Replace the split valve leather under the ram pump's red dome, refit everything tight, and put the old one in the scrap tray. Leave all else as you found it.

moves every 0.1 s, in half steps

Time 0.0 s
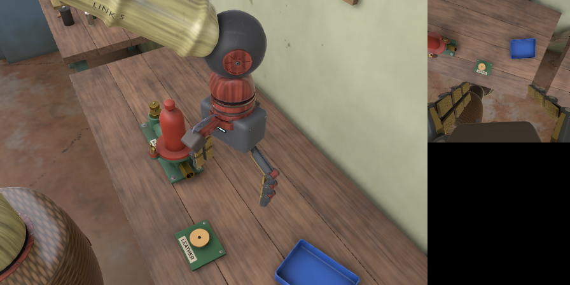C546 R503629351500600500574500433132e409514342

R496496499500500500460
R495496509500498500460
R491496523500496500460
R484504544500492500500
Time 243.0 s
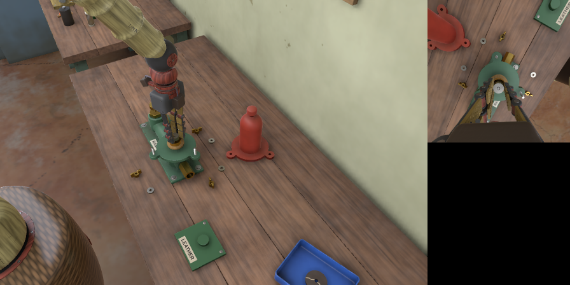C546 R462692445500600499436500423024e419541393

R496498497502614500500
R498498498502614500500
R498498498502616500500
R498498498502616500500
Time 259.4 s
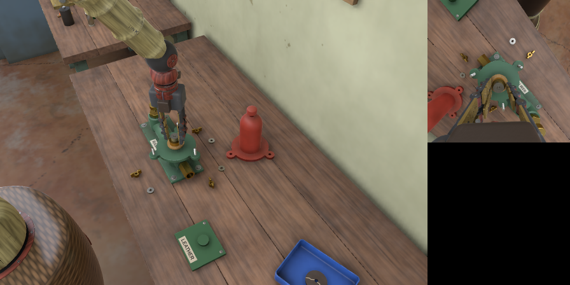C546 R462692446500600500402500518037e419541393

R516448500500488500500
R534438503500474500509
R559440510500448500500
R576448517500426500500
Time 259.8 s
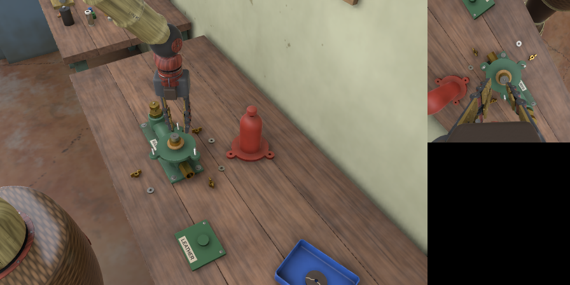C546 R468681447500600500400500499037e419537390

R580460518500414500500
R576466517500412500500
R569470514500410500500
R567472512500410500500
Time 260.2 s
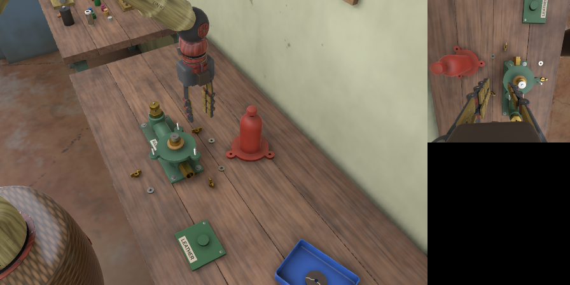C546 R484674451499600500419499442046e426540391

R567472512500410498500
R567476512500412498500
R569478514500412498500
R570480516500410500500
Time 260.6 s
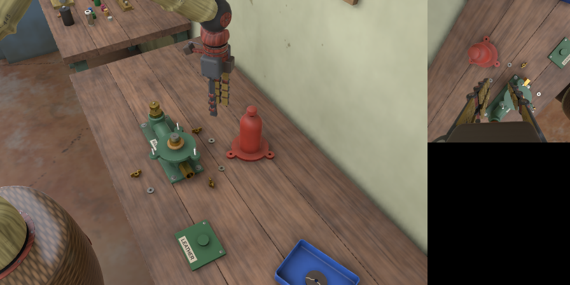C546 R497670454500600500468500405046e432544393

R576480517500410500500
R581482516502414500500
R577488515502424498500
R571494514500438498500
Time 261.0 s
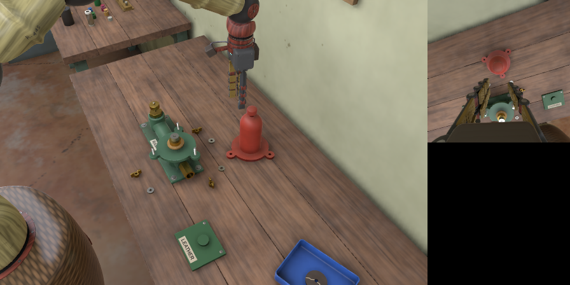C546 R514667458499600500527500404046e441551395

R551502511500458498500
R533508507500476498500
R514506502
R502500498
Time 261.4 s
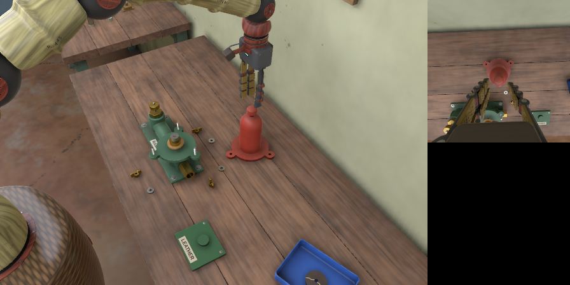C546 R522668460499600500547500411046e446558397

hold
hold
hold
hold
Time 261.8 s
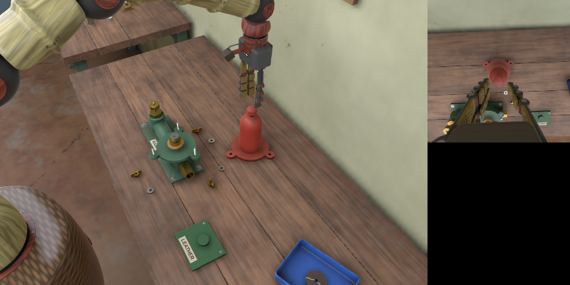C546 R522668460500600500546500411046e446558397

hold
hold
R496496499
hold
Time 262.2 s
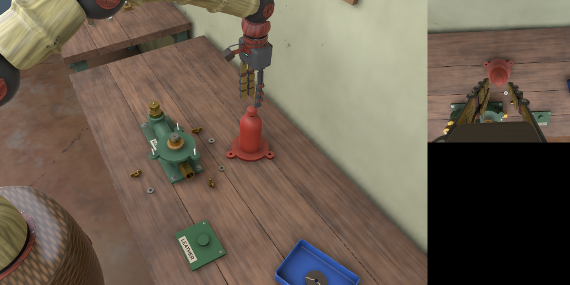C546 R522668460500600500546500411046e446558397

hold
R498498498
hold
R499502496
R499512496
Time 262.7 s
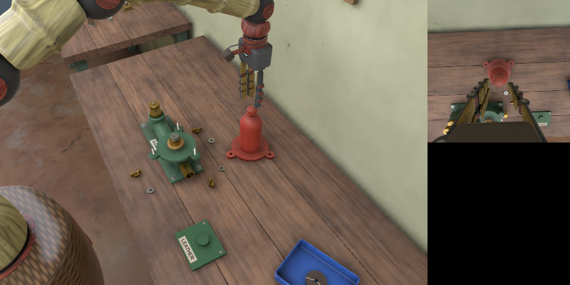C546 R522669460500600500546500411046e446558398

R499526496
R498538498
R500542498
R498538498
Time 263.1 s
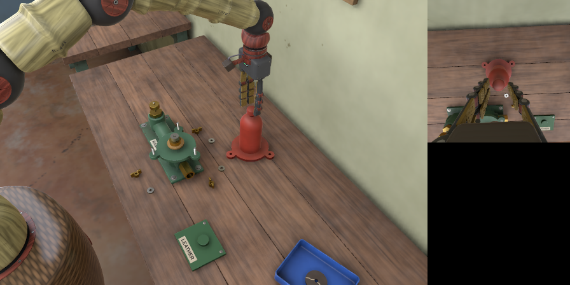C546 R522677460500600500546500411046e448561399

R498528498
R498518498
R498510498
hold
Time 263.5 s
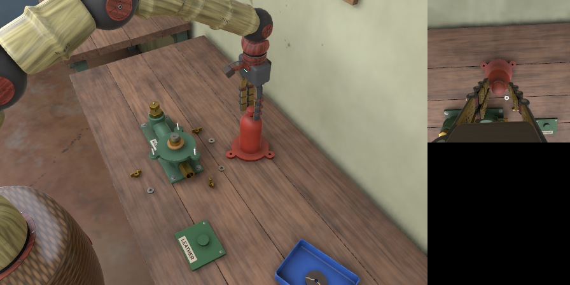C546 R522681460500600500546500411046e449564399

hold
R496496497500500500476
hold
hold
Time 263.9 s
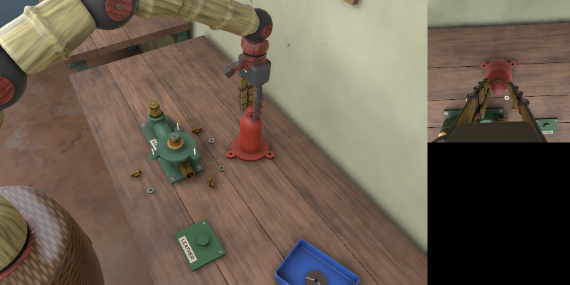C546 R522681460500600500546500411044e448564399

hold
hold
hold
hold
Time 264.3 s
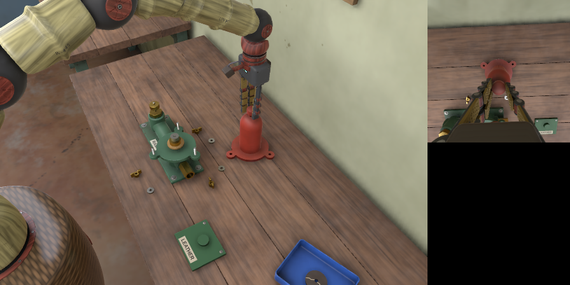C546 R522681460500600500546500411031e448564399

hold
hold
hold
hold
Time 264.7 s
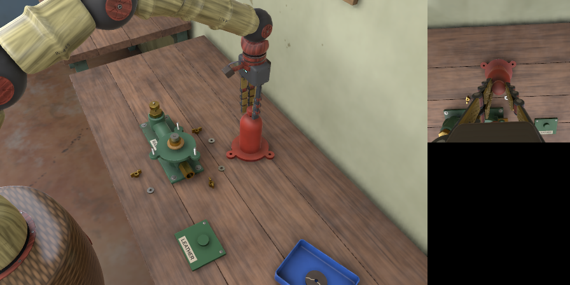C546 R522681460500600500546500411031e448564399

hold
R498482498
R498466498
R494434497
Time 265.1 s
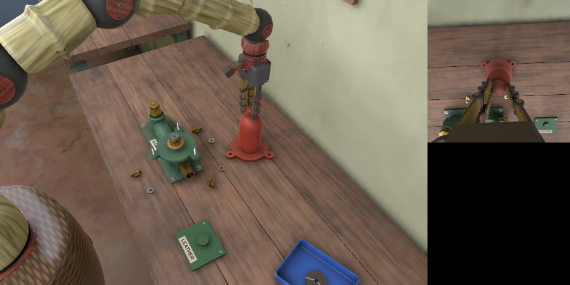C546 R521681459499600499546500411031e448563399

R486402496
R473384494
R459376490
R455384490
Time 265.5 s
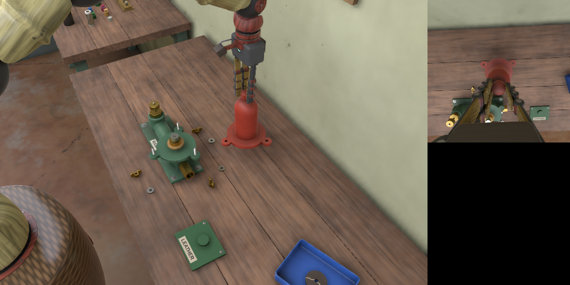C546 R515661458500600500546500411031e441551395

R457392492
R453408489
R447414488
R430432484
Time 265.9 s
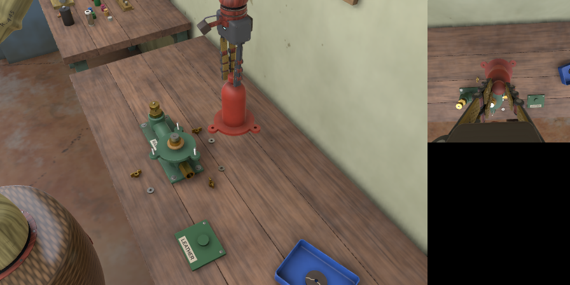C546 R506645456500600500546500411031e432539390

R414452478
R405470474500498500500
R406474476
R410482479
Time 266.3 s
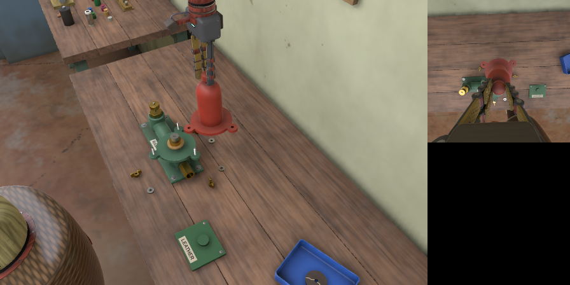C546 R487642451501600500547500412031e420529383

R410488479
R409496475
R411500475
R419512476
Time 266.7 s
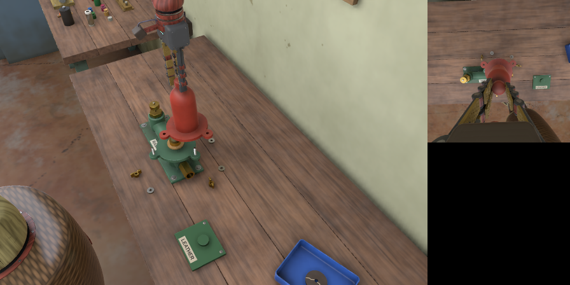C546 R469644447501600500547500412031e409523377

R434522480500500502500
R461526488
R487520494
R500506498
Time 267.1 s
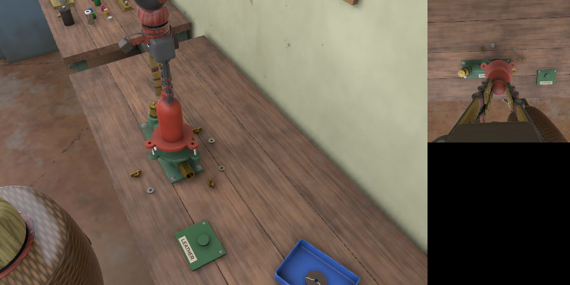C546 R461652446500600500547500412031e406523377

R503494496
hold
hold
hold
